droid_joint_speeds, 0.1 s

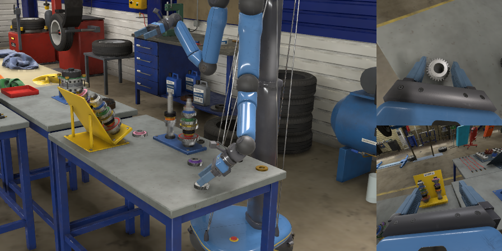R joints 49 3 141 61 -92 148, 460 -356 494, 91 28 -31, 30 -95 0, 94. L joints 67 20 43 51 -73 69, 397 546 36, 69 -29 -67, -39 -92 0, 62. Torso joints 805. Base. Camera 951 2256 815, -27 -92 -30, -96 28 1

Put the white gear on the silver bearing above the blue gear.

[0.00, 0.00, 0.00, 0.00, 0.00, 0.00, 0.00, 0.00, 0.00, 0.00, 0.00, 0.00, 0.00, 0.34, 0.000, 0.000, 0.000, 0.00]
